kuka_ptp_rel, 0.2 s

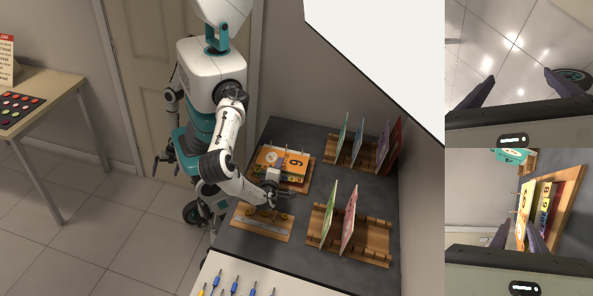R joints 83 122 -145 119 2 49 -61, 227 -296 905, 63 74 -24, -15 -18 -97, 42. L joints -24 20 -50 32 35 -17 -71, -181 326 393, -34 0 -94, 94 3 -34, 128. Torso joints 386. Base. Camera -299 -1128 1860, 24 71 -67, 94 -33 -2

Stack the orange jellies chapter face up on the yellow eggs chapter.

R: PTP_REL {A1 -5.55, A2 3.41, A3 6.87, A4 1.82, A5 -1.46, A6 2.66, A7 3.10}
R: GRIP(41.6)
L: PTP_REL {A1 0.12, A2 -0.05, A3 -0.15, A4 -0.24, A5 0.44, A6 0.10, A7 -0.34}
